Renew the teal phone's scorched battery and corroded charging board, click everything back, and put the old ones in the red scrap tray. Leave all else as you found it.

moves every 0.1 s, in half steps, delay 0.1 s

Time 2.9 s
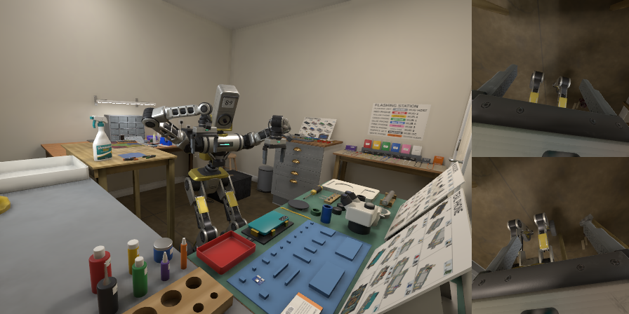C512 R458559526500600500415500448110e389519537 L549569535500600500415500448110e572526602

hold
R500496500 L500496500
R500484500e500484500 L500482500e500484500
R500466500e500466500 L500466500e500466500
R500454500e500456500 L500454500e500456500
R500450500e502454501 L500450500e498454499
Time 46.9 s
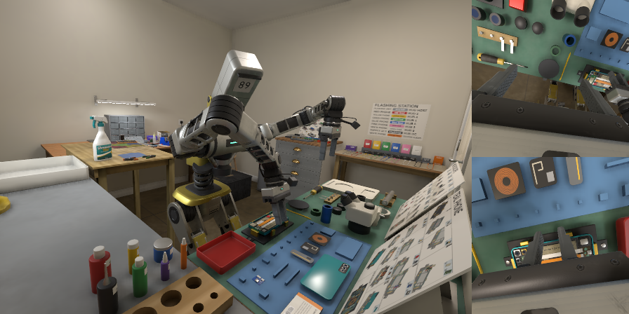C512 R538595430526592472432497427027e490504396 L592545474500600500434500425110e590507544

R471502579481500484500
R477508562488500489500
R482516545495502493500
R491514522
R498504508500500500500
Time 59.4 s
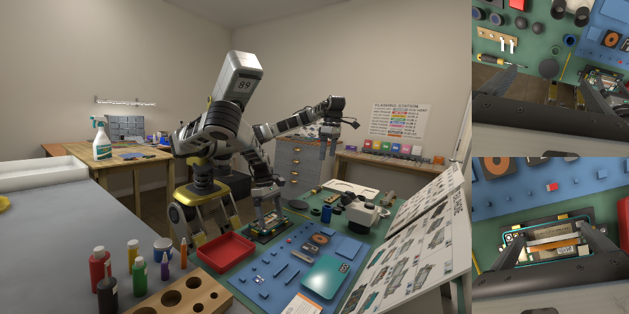C512 R533597427525594477431500427102e481508389 L592545474500600500434500425110e590507544

R510496406
R511500400e441504474
R512498398498500499500e444518474
R511498400e445532472
R509502399
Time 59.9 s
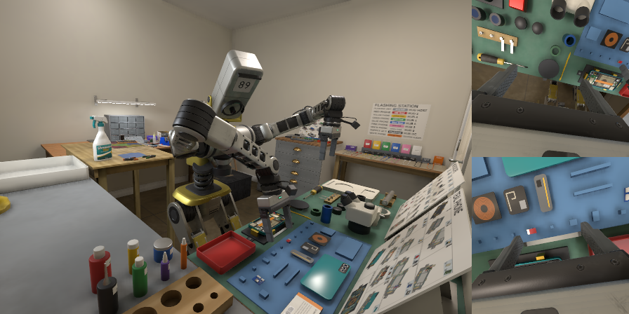C512 R536595402525594477431500427102e465512381 L592545474500600500434500425110e590507544

R511504400
R511506404e472526488
R509522417e484540487
R505534433e494538490
R504536457
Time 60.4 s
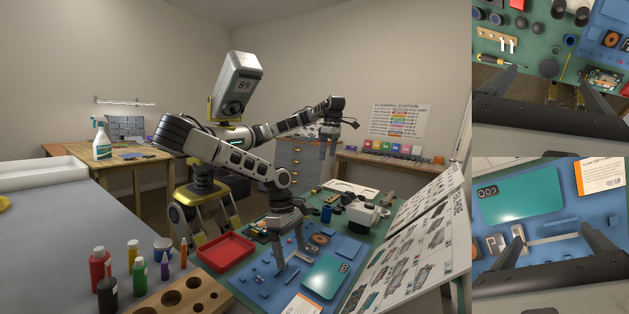C512 R538599377525594477431500427102e459520377 L592545474500600500434500425110e590507544

R502530479
R502518492
R501506498
hold
hold
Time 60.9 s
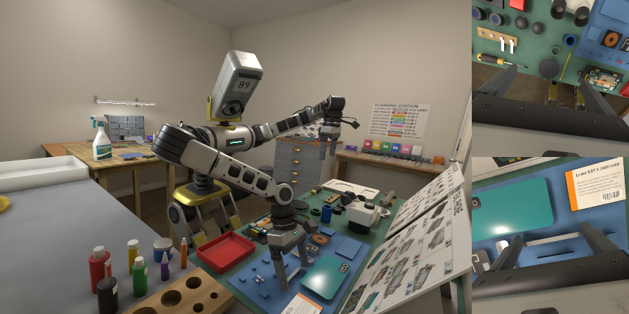C512 R538604372525594477431500427102e459523377 L592545474500600500434500425110e590507544

R500500500500500500510
R500500500500500500506
hold
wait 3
R500492500
R500482504500502500500
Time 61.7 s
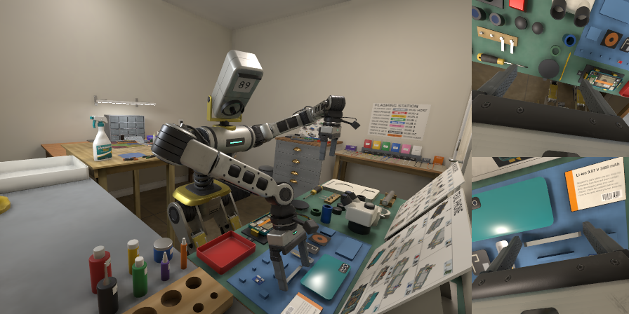C512 R538603372525594477431500427108e459522377 L592545474500600500434500425110e590507544

R501470525504512500500
R500464547511522501460
R500468556515532501460
R498482562518540500460
R499492576522550500460
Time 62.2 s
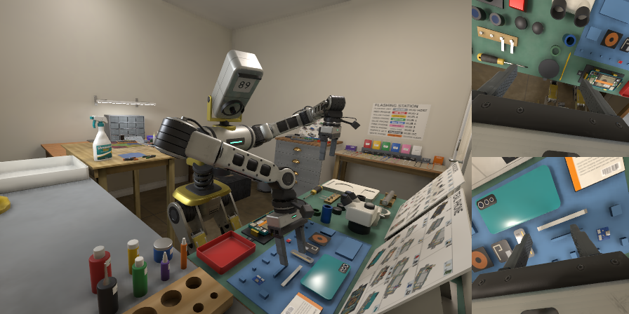C512 R538596384520596481416507446068e461519378 L592545474500600500434500425110e590507544

R500498592526558502460e537492510
R499500603529562501460e541494512
R499500607529564501475e535494511
R498500609530566502500
R499500607531566500500
